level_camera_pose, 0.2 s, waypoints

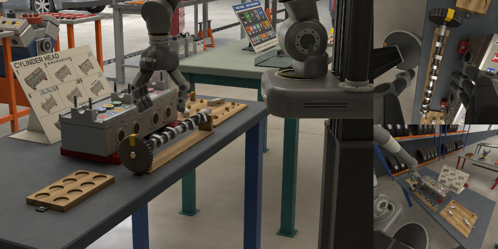R -82 435 1676, 0 100 -1, -95 0 31, 87, tips 0 -63 176, 30 49 178, 0 47 178, -30 48 178. Base. Camera 614, 0 29 96, 100 1 0
R479609669500600499405500531087t500500500i500500500m500500500r500500500 B500500500

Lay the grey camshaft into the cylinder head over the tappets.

R481617673500600500411500545052t500524500i500487500m500488500r500488500
